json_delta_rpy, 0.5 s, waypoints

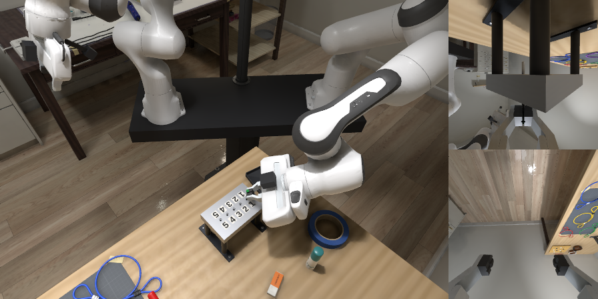R 370 -560 382, 21 -31 -93, 82 57 0, 80. L 591 -63 140, -11 -89 -45, 99 -12 0, 2. Camera 1019 -168 799, -67 5 -74, 7 100 0

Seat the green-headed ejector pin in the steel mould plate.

{"right": {"position": {"x": 0.0, "y": 0.1, "z": 0.0}}, "left": {"position": {"x": 0.0, "y": 0.0, "z": -10.0}, "rotation": {"roll": 0.1, "pitch": 0.1, "yaw": 0.1}, "grip": 0.01}}
